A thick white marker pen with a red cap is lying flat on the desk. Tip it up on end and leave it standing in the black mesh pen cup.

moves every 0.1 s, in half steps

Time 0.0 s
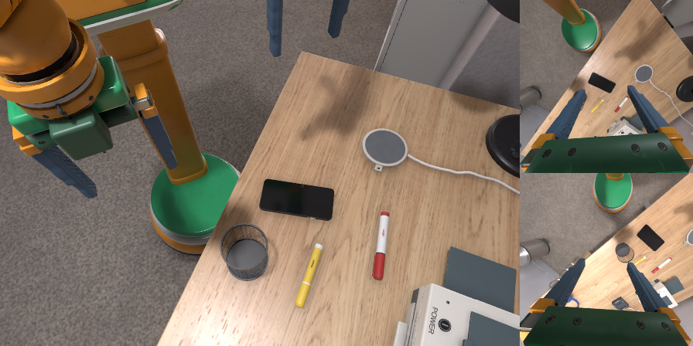C563 R465587291500600500593501538080e417538306 L516588346500600501593500538080e528528395

R496500502 L498500502
R496502502 L496502502
R496510502e502512500 L496510500e500510498
R498522500e502524502 L498520500e500520498
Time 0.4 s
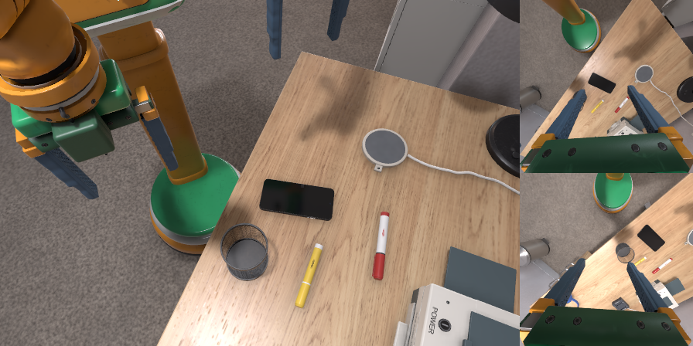C563 R465588291500600500593501537080e417539306 L516589346500600501593500538080e528529395

R498530500e502532502 L498530502e500530498
R496538502e500538500 L496538502e500536498
R496548502e500544498 L496546500e502542498
R496550502e500546498 L498548500e502544498
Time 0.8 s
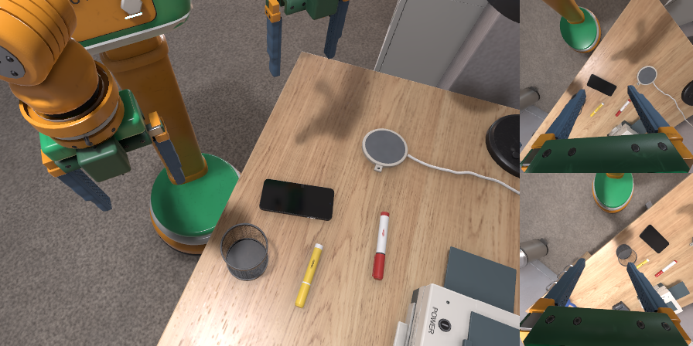C563 R465598291500600500593501538080e417547306 L516599345499600501593500538080e528537394

R496544502e502544500 L498544502e500542498
R496542502e502544500 L498542502e500542498
R496540502e502542500 L496542502e500542498
R496540500e502542500 L496540502e500540498
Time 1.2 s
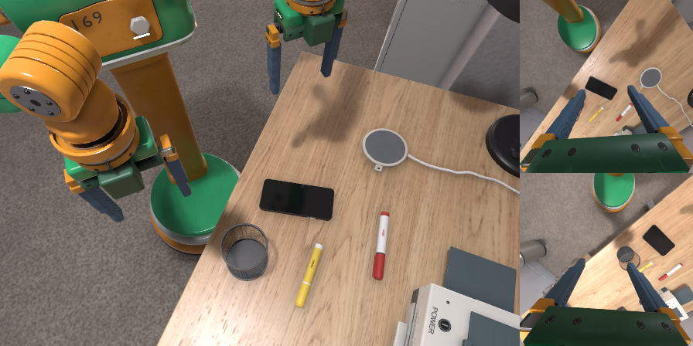C563 R465607291500600500593501537080e416556306 L516608346499600501593500538080e529547394

R498538500e502540502 L498538502e500538498
R498538502e502538502 L498536500e500538498
R496540502e502540500 L498538500e500540498
R496538500e502542500 L498538502e500540498
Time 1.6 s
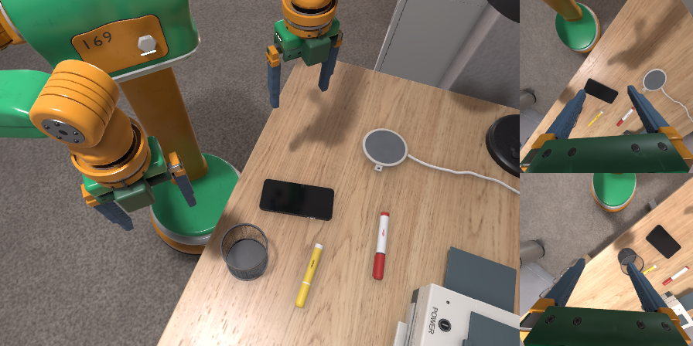C563 R465616291499600500593501538080e416565306 L516617346499600501593500538080e529555394

R496540500e502542500 L496540502e500540498
R498540502e502540502 L496538502e500538498
R498538502e502540500 L498538502e500538498
R496536502e502538500 L498536500e500536498
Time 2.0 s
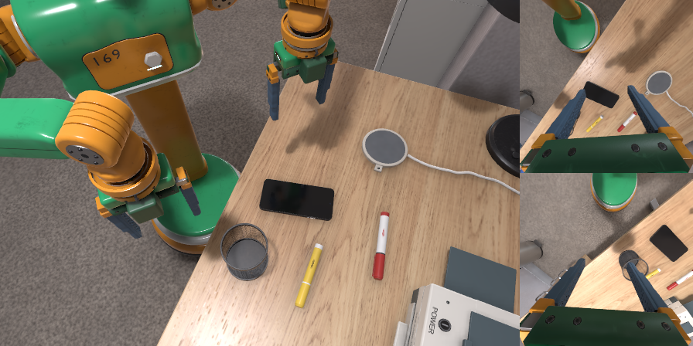C563 R465625291500600500593501538080e416574306 L516626346500600501593500538080e529564395

R496536502e502538500 L498536500e500536498
R498536500e502538502 L498536500e500538498
R498538500e502540502 L498538502e500538498
R498538502e502540500 L496538502e500538498
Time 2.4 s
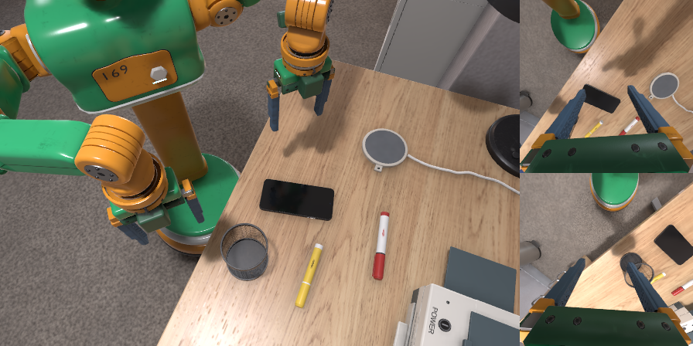C563 R465633291500600500593501538080e417582306 L516634346499600501593500538080e529572394

R496536502e500538500 L496536502e500536498
R496538502e500538500 L498536502e500536498
R498534500e502536502 L498532500e498536498
R498524500e505532506 L498524500e496534498
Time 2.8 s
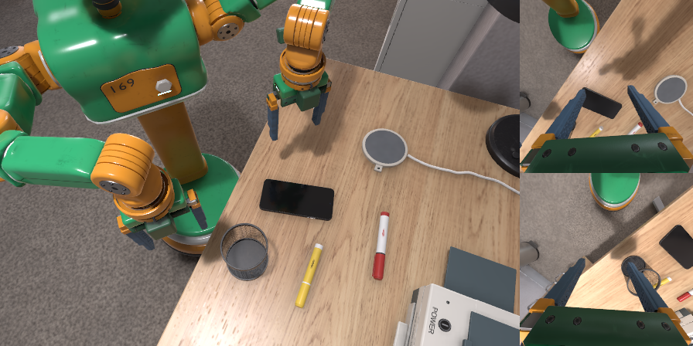C563 R465641291500600500593501538080e417590306 L516641346500600501593500538080e528580394

R496514502e504520504 L498514502e498522498
hold
hold
hold
hold
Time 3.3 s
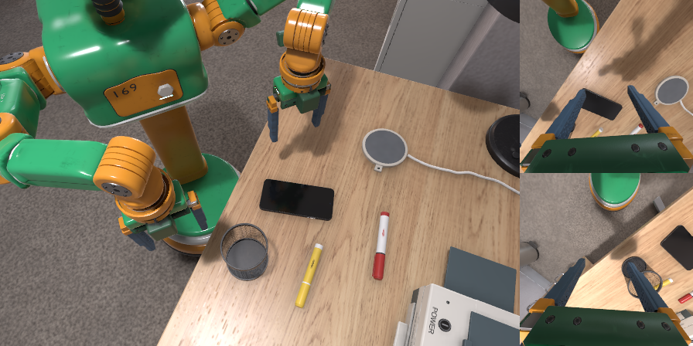C563 R465642291499600500593501537080e417593306 L516642346500600501593500538080e528583395

R490498499 L519506484492504499480
R480496498 L539510466486510499500
R468494497 L558512453480514498500
R459492496 L571514443474518496500
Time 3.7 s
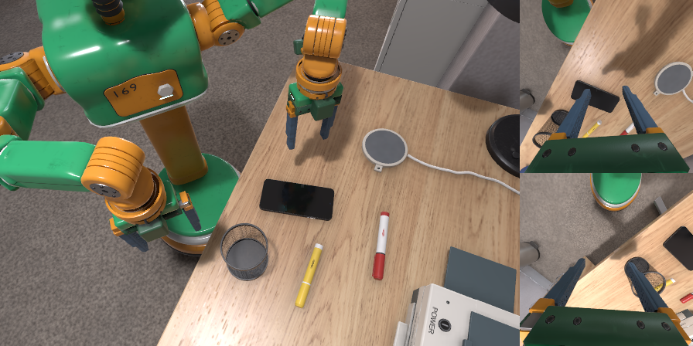C563 R461641291500600499593500537080e413592305 L524644339499600492595504532060e530587395

R451490494 L577514439471518495500
R445488495 L579516439471518491500
R441488493 L579516439469518489500
R439488494e450488501 L579518441469518489500
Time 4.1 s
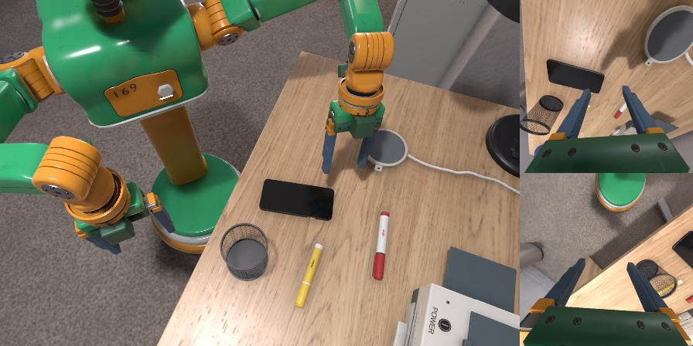C563 R450638289500600499593500537080e402591303 L541648325498596471598507517060e533592393

R441488493e452486504 L577524441471516489500
R443488495 L575530441471516489500
R447488495 L562534448475514488500
R453490494e468494507 L547536460477510488500
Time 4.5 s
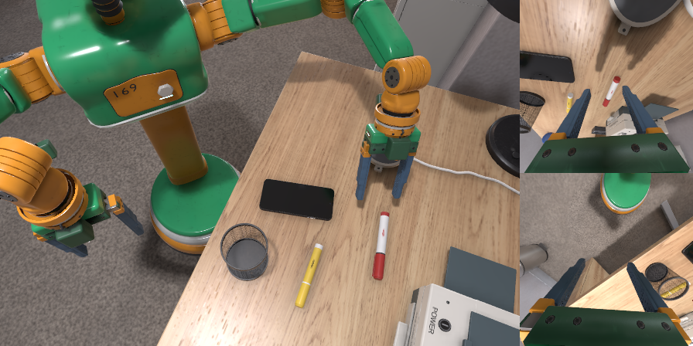C563 R440636287500600499593500537080e391590304 L554654314497589454600505504060e534597386

R464492497e477490508 L528532471481508490500
R474494500e486494505 L512526483487506493500
R486498501e494494505 L503514492493502495500
Re500498502
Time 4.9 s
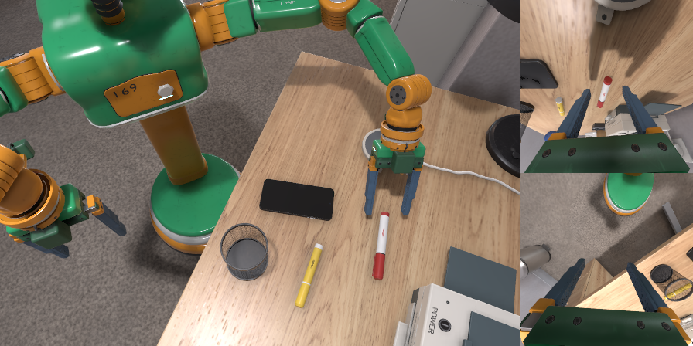C563 R433634287500600499593500537080e387588305 L560660308499583445600500498060e535601385

R496500500
hold
hold
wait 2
R496502502 L494498503
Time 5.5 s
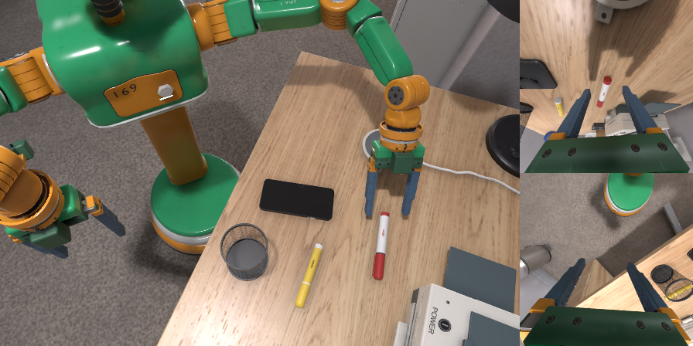C563 R433634286499600500593501537080e387588305 L560660308500583444600500499060e535601385

hold
L496498500
hold
hold
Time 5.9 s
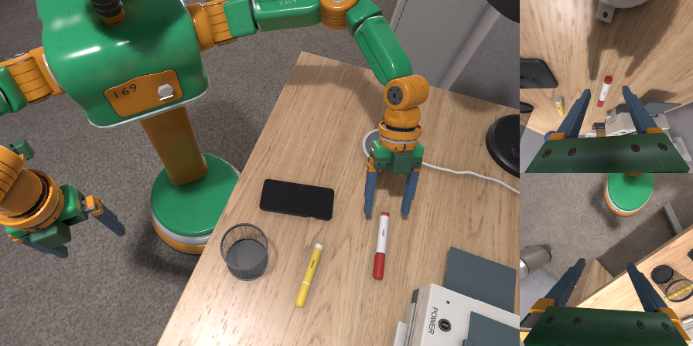C563 R433634287499600500593501537080e387588305 L559660308500583444600500499060e535601385

L498502502
L498506502
L498508500498500500500
L500508500
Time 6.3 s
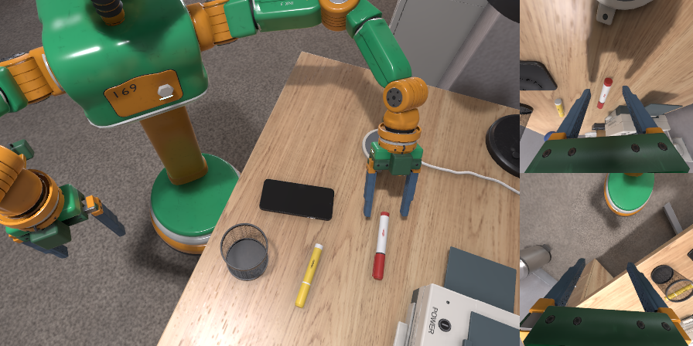C563 R433634287499600500593501537080e387588305 L560662307499583444600500499060e535602385

L500508500e499494488
L498508498
R496500500 L498506496500500500500
L498508496
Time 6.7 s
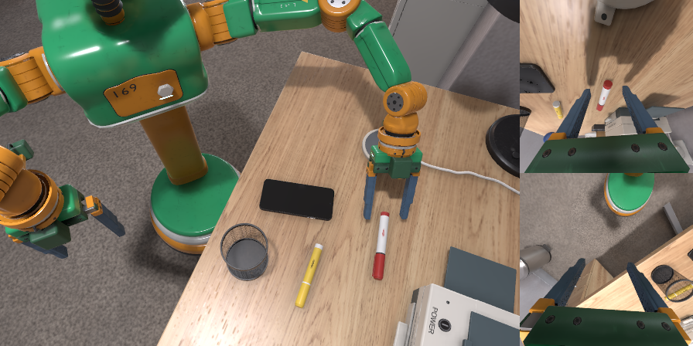C563 R433634286499600500593501537080e387588305 L560664307499583444600500499060e535601383

L498508496
L498504496
L498504496
L496504498
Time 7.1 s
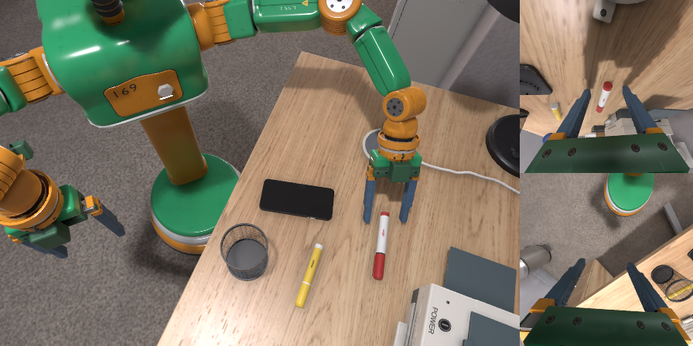C563 R433634286499600500593501537080e387588305 L560665305499583444600500499060e535602382

L496504498
L498504498
L498504498
L498504498
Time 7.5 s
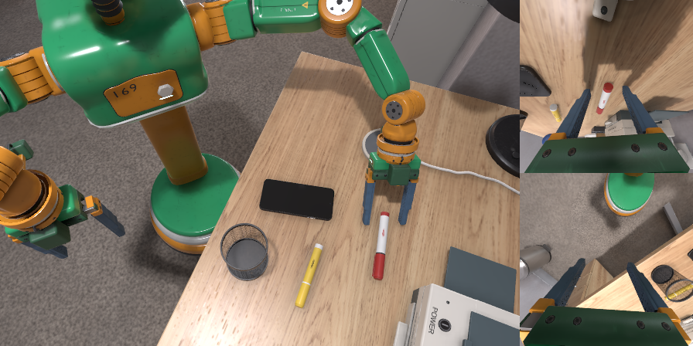C563 R433634286499600500593501537080e387588305 L560667305499583444600500499060e535602381

L498504498
L498504496
L498498500
hold
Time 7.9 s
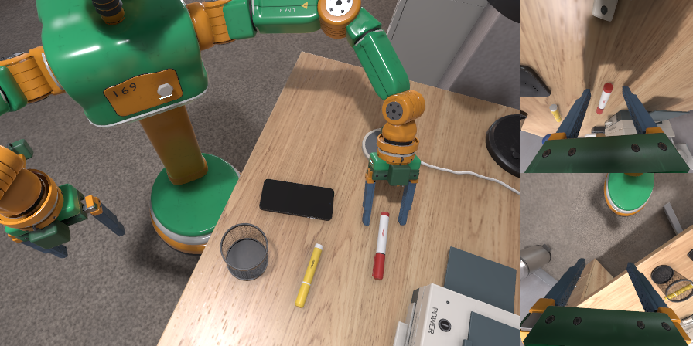C563 R433634286499600500593501537080e387588305 L560667305499583444600500499060e535602380

hold
L496498502
hold
hold
